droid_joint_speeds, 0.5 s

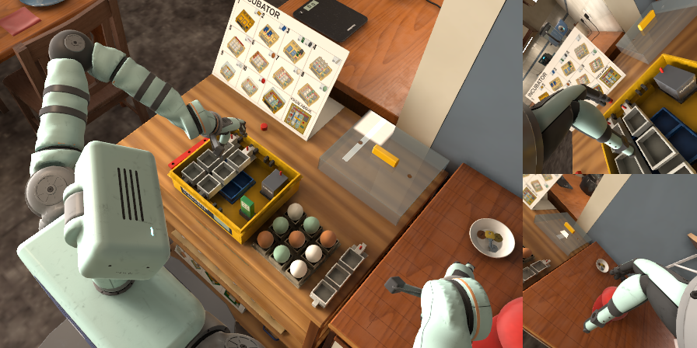R joints 54 130 -32 117 135 -70 40, 379 -412 1232, 0 0 -100, 100 0 0, 81, tips 13 -10 103, 18 89 104, 3 90 105. L joints 107 70 -113 123 67 -61 111, 486 200 992, 0 0 -100, -100 0 0, 81, tips 12 9 104, 17 -87 105, 3 -88 105. Torso joints 280. Base. Camera -17 -365 1999, 40 37 -84, 68 -74 0

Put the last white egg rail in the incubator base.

[-0.01, -0.02, 0.01, -0.01, -0.01, -0.01, 0.01, 0.00, 0.000, 0.000, 0.000, 0.000, 0.000, 0.000, 0.000, 0.000, 0.000, 0.00, -0.01, 0.00, -0.02, 0.01, 0.01, -0.01, 0.00, 0.000, 0.000, 0.000, 0.000, 0.000, 0.000, 0.000, 0.000, 0.000, 0.000, -0.045, 0.030, -0.004]
